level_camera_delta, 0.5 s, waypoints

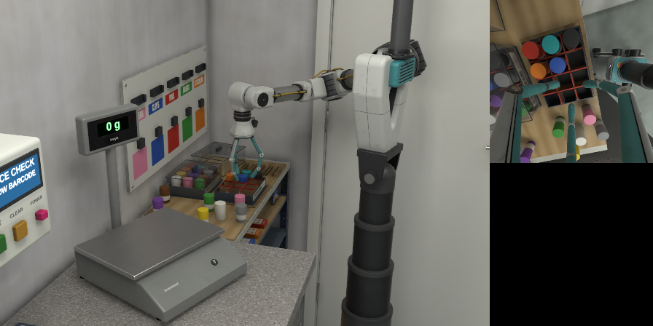R -7 779 1986, 0 100 -1, 47 -1 -88, 56, tips 0 -35 200, 30 17 199, -30 17 200. Base. Camera 878, 0 35 94, 100 0 0

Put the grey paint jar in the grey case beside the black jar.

R498506319501500500499t500500500i500500500m501500500 B500500500
